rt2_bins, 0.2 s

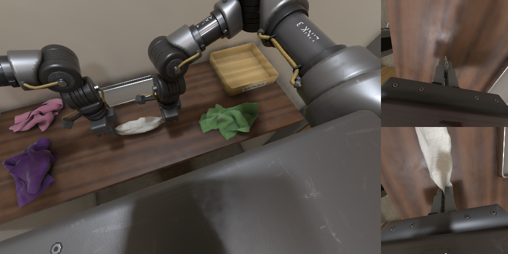R 450 -43 60, 11 15 -98, 99 -1 11, 4. L 454 156 62, -10 0 -100, 99 -1 -10, 5. Base. Camera 109 -22 620, 43 -16 -89, -34 -94 0

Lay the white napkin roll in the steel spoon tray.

0 148 135 133 129 123 128 245 147 135 133 127 112 128 245 128 128 128
